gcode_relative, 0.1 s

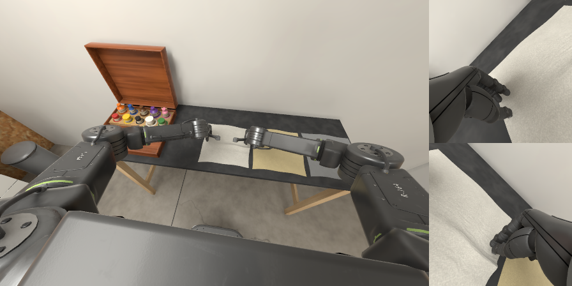R 567 -93 874, 0 0 -100, 100 -2 0, 0, tips 12 36 105, 20 42 106, 5 44 105, -8 34 53, -18 33 48. L 572 108 872, 0 0 -100, -100 3 0, 19, tips 12 -26 106, 24 -58 109, 5 -57 108, -8 -31 61, -17 -31 51. Base. Head 8 55. Camera 126 10 1479, 56 8 -82, 14 -99 0

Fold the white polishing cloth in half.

T2 G91 G1 X0.0 Y0.0 Z0.0 A0.0 B0.0 C0.0 S76.9
T2 M100 (thumb) 0.6 6.7 -1.2
T2 M100 (middle) -0.4 -2.9 -0.4
T2 M100 (ring) -0.6 -21.0 5.2
T2 M100 (little) -4.3 -23.9 7.3
